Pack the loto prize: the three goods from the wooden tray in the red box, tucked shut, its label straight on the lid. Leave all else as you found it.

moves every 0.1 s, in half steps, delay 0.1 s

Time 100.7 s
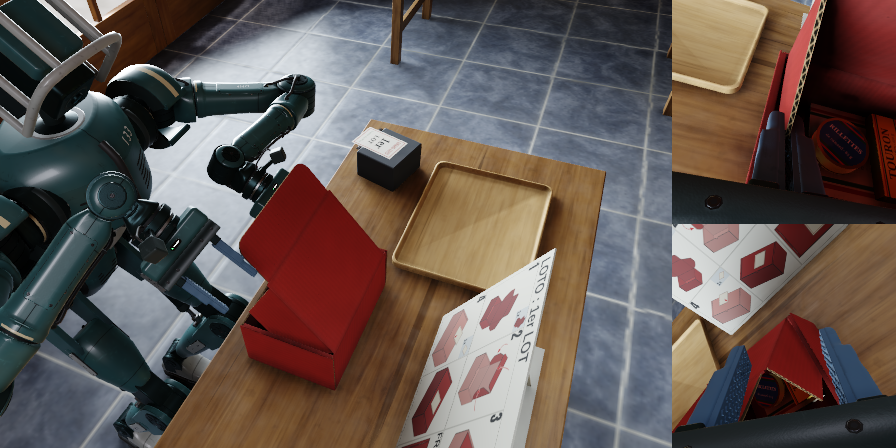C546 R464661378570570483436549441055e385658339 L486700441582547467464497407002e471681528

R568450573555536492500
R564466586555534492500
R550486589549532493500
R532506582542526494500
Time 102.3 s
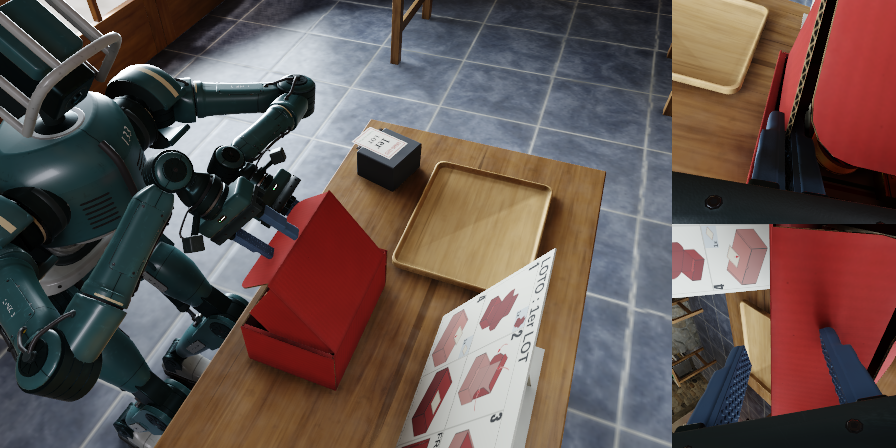C546 R474676407571571497429571503055e402669349 L487700441582546467464498407002e471681528

R508510497
hold
hold
hold
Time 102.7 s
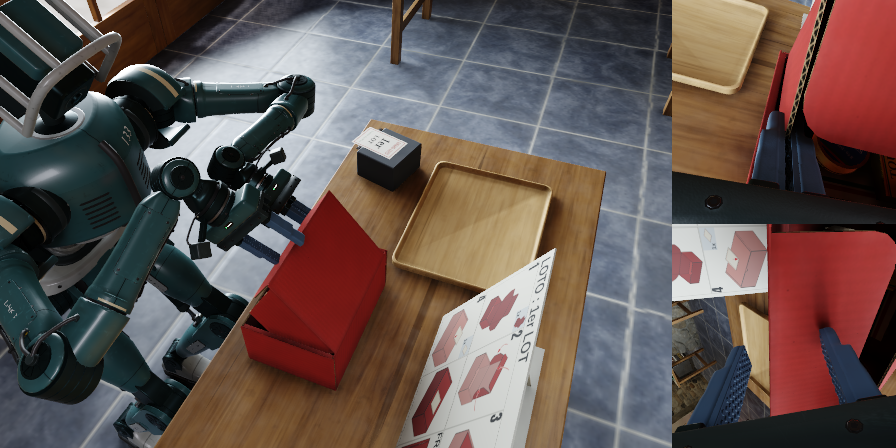C546 R475677407571571497429571503055e402669349 L487700441582546467464498407002e471681528

L499502499501500501516
hold
L501500499
hold
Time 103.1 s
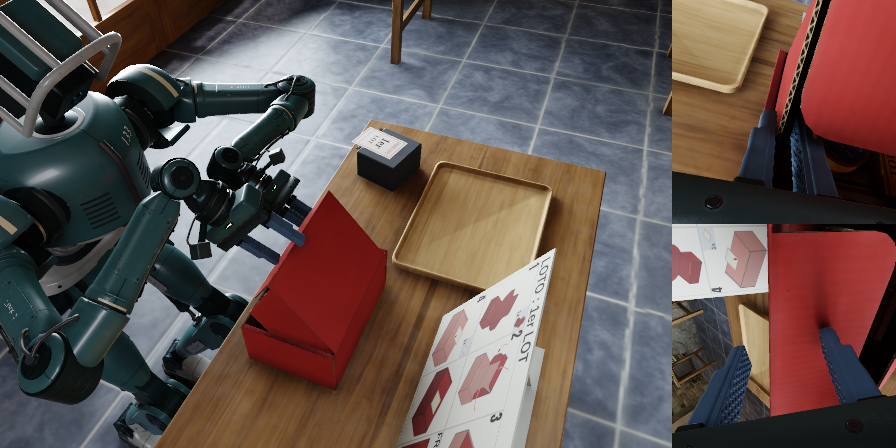C546 R475677407571571497429571503055e402669349 L486700440582547467464498407018e471681528

hold
hold
L493500504501500504500
L480500509504500510500
L465500516507500515500e503488500
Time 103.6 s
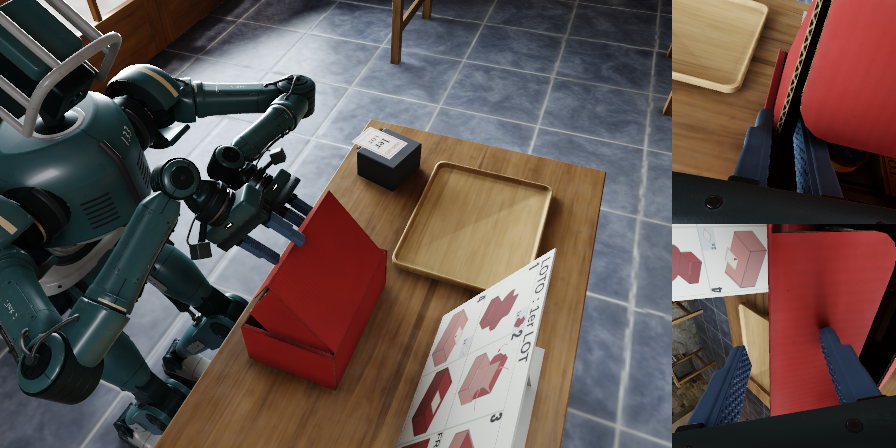C546 R475677407571571497429571503055e402669349 L485700441581549468464498407018e471681528

L451502522509500523500e503466497
L448502522510500524500e504452499
L458502517509500520500
R500512500 L478502520506500514500
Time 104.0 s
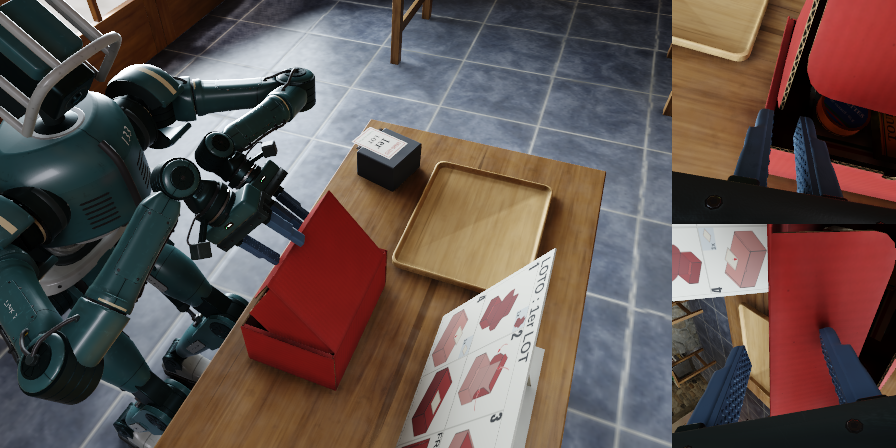C546 R475677407571571497429571503055e402669349 L476700445573562471464499407018e471674527

R492528503 L499502533e490476541
R484544504 L516500555503502503514
R482556504 L529500579503504503500
R484562504 L533506583510516510500
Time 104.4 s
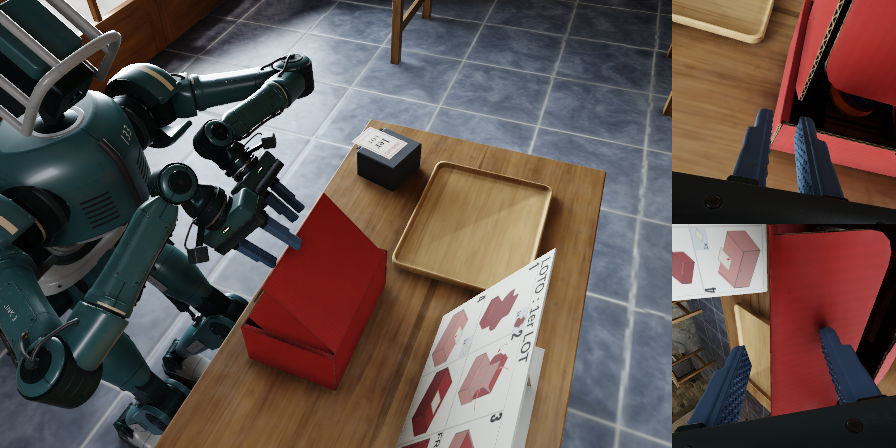C546 R472683408571571498429571503055e400673347 L476700454570566472463499407028e467671542

R486560506e489528492 L529508570521532515500
R487556504500500503500e491524494 L529506554528544520500
R487548504499500510500e497512497 L530504541528552520500
R483532509500500517500e509502508 L534500534528556517500
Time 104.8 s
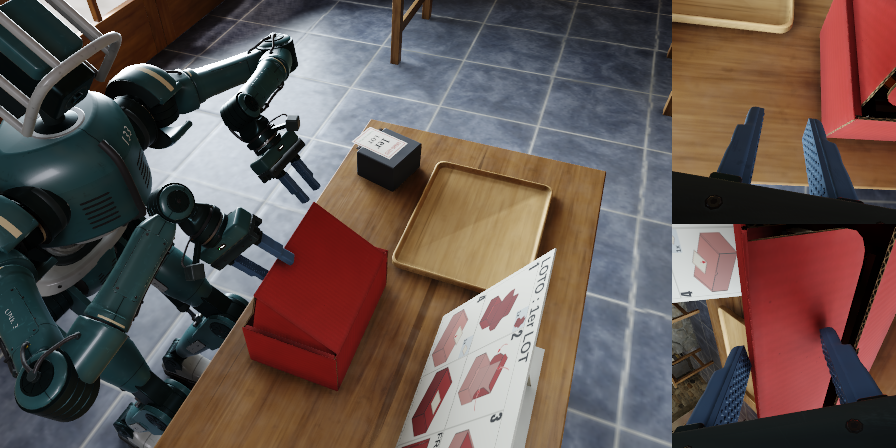C546 R468694409570571498429570503055e398678346 L482701468554578468442507419032e455670561

R480510511499500524500 L537496528524558513500
R477508514500498525500 L543494525523558508500
R473520516502498524500 L547492526518560504500
R475540512500500520500 L548492528514562497500
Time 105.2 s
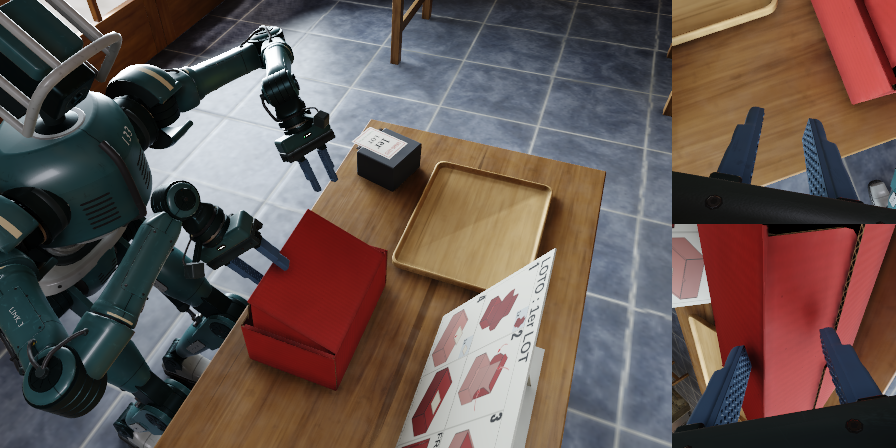C546 R464697412558581498419558503055e401676349 L491700474533587464414513451032e453670564

R482546507 L550494535508562489500
R487544504 L547498546504560479500
R493538501 L541502558500558472500
R496536501 L535510570498552465500
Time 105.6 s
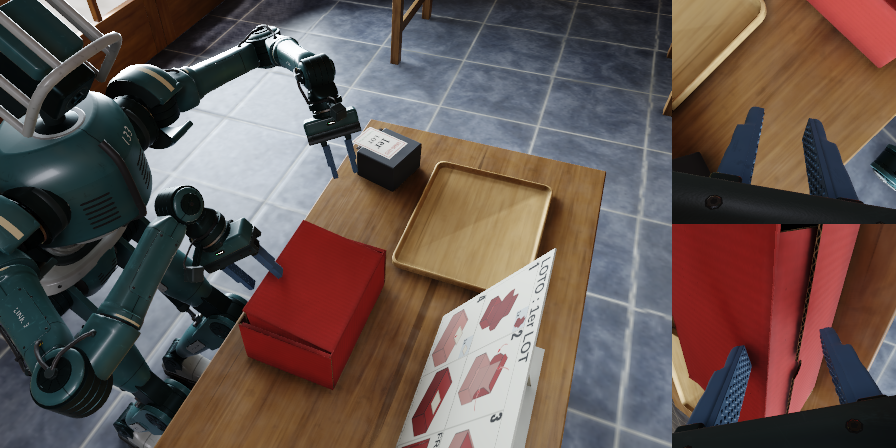C546 R461706413553585498415553503055e401681349 L501699482524587456403523492032e448672569

R499532501 L528516586494546458500
R497516500 L516522595494540455500
R496488501 L506526599494534455500
R494470503 L501528596495526456500
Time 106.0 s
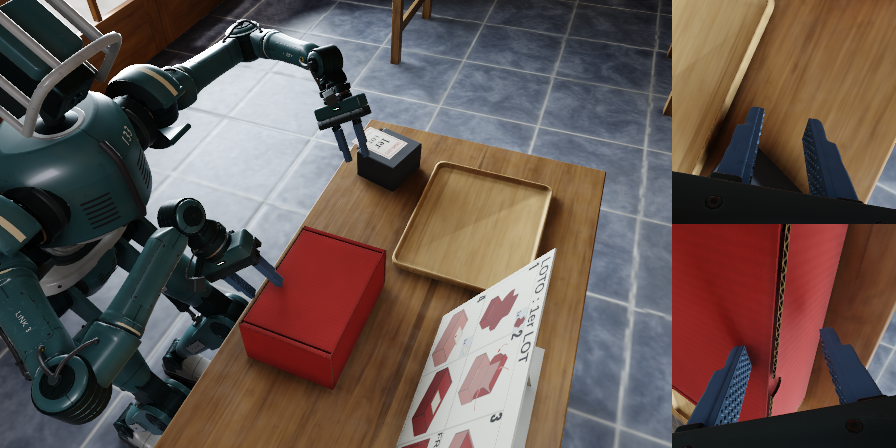C546 R460710414553585498415553503055e400682349 L506703500533576444416550520032e430672582

R493464504 L497526595495520459500e406490539
R494472503 L494526589497516460500e414496528
L492526588497512463500
R500496500 L489528588500510466500
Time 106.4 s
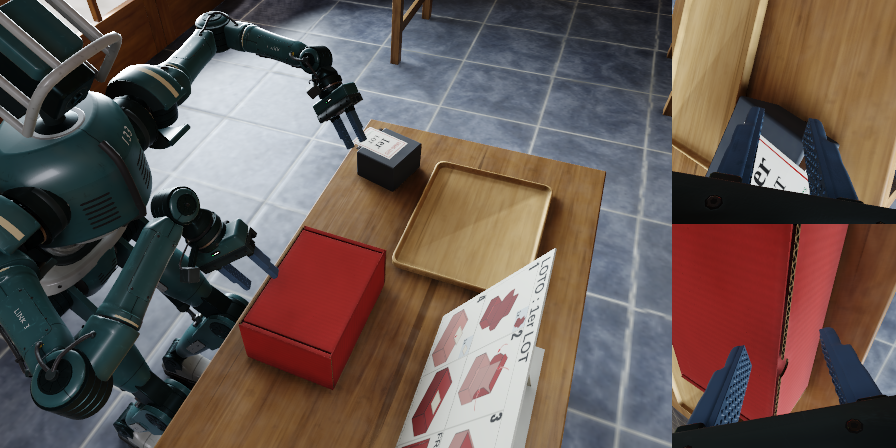C546 R459704414553585498415553503055e401679349 L505709520545563437438573528032e411670588

L489526585500508466500
L496526583503506469500
L492522559500506477500
L493512533500504486500
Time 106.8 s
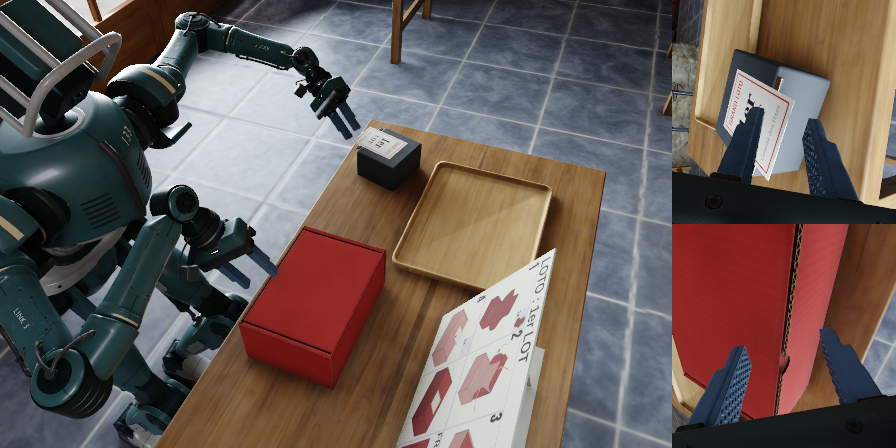C546 R459704414553585498415553503055e401679349 L503714537554552434457585531032e400674590

L497506514
hold
L500500500501500499500
hold
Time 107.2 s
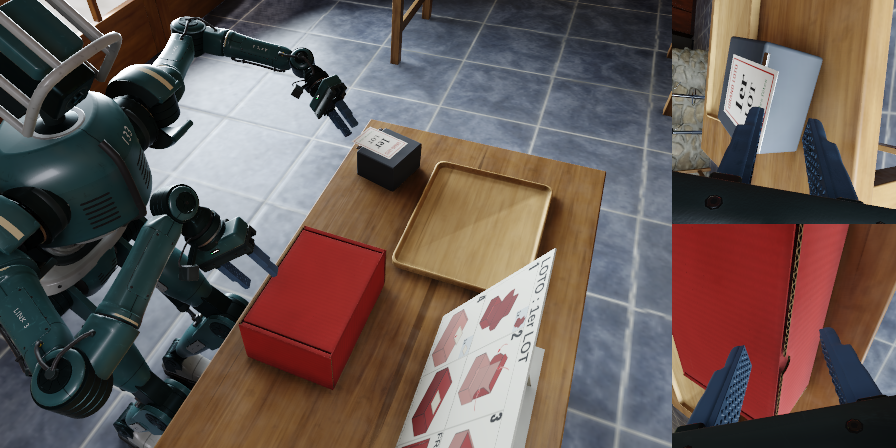C546 R459704414553585498415553503055e401679349 L502715540556549433461587531032e399675590

hold
R489492486 L513500490
R474482469 L527500481500502500493
R457468447e444482454 L535500473
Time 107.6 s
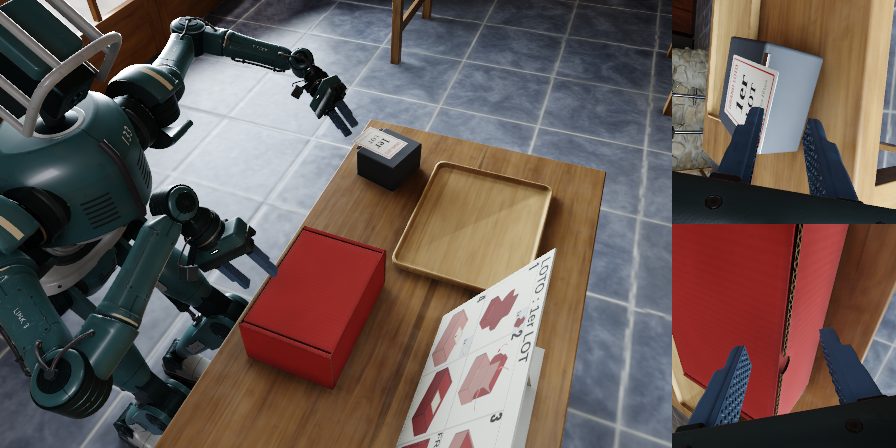C546 R457703412553585498415553503055e399679347 L504715538556549433461587531032e402675590

R444460431 L538502473
R436452423 L532502476
R433452420501500501500 L525500480500498500475
R434454421 L514498489
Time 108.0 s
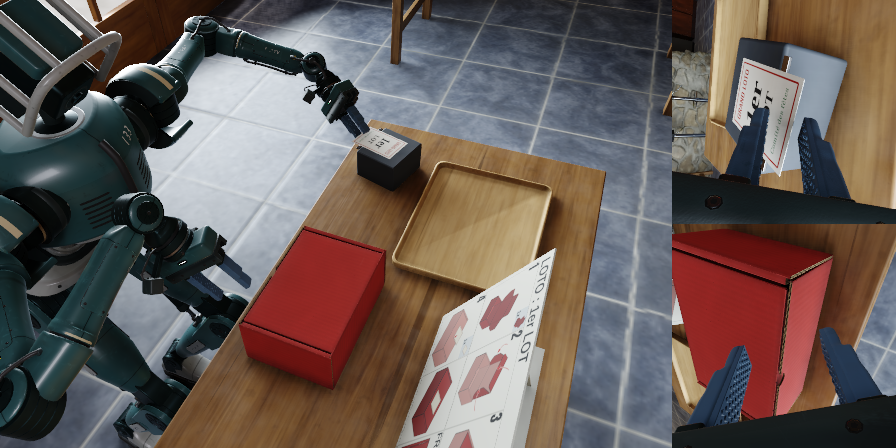C546 R445694398554584498416554503055e381675336 L511715533555549433462587532021e409674589

R439456426 L506496497500500500500
R453466442
R469476461 L500502500
R486488480 L499508501
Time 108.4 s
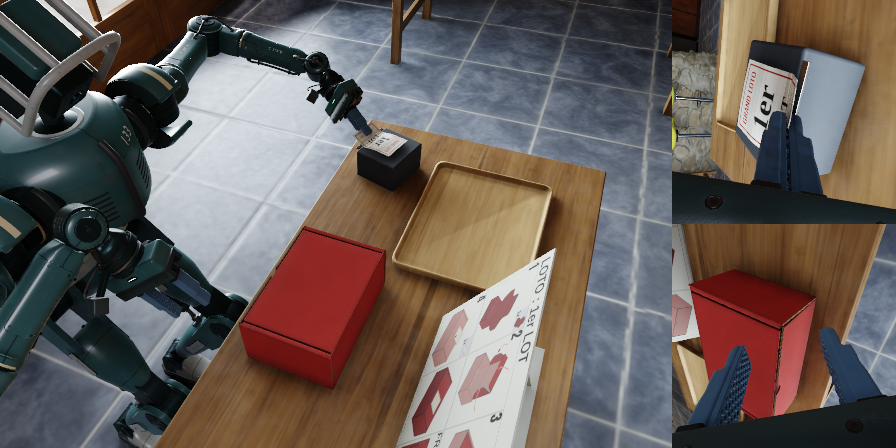C546 R434686384553585499416553503055e364673331 L512713532556548432463587531000e410674589

R496496493 L499506501
L500500503
L503492500
L508476494
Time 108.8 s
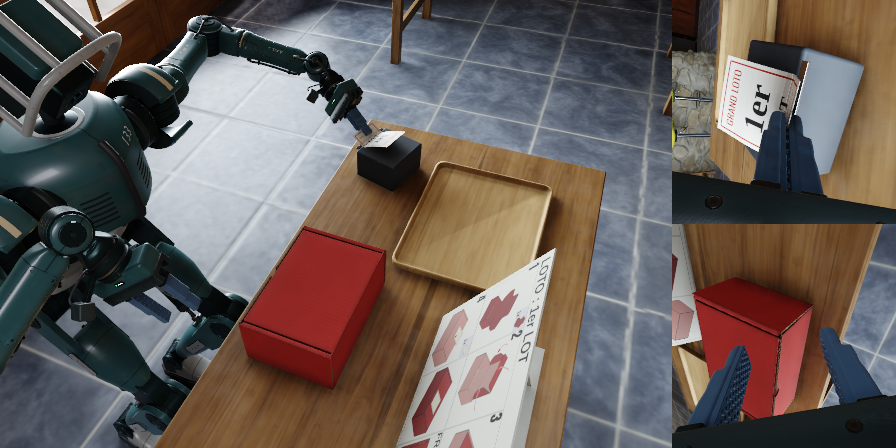C546 R433685383553585498415553503055e363672330 L512713532556549433462587531000e410674589

L517462486
L525448477
L535442470
L538438470
